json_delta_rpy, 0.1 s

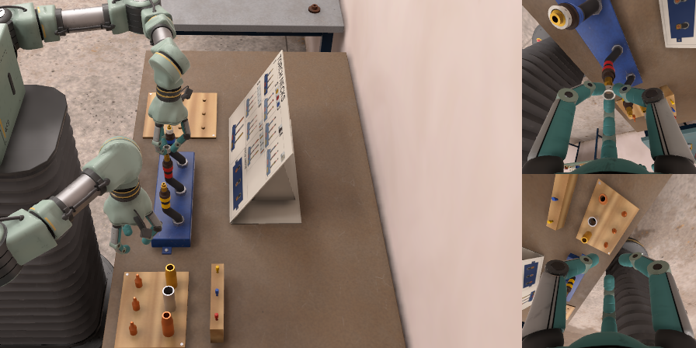R 423 -337 259, 0 0 -100, -100 0 0, 34, tips 0 -26 147, 22 13 146, -22 13 146. L 468 0 204, -8 -15 -99, 100 0 -8, 14, tips 0 15 146, 13 -7 145, -13 -7 146. Base. Camera 627 -1221 1375, 5 69 -72, 100 -3 3

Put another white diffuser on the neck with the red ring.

{"left": {"position": {"x": -0.5, "y": -0.3, "z": -2.6}, "rotation": {"roll": -0.2, "pitch": 0.0, "yaw": 0.0}, "grip": 0.00}}
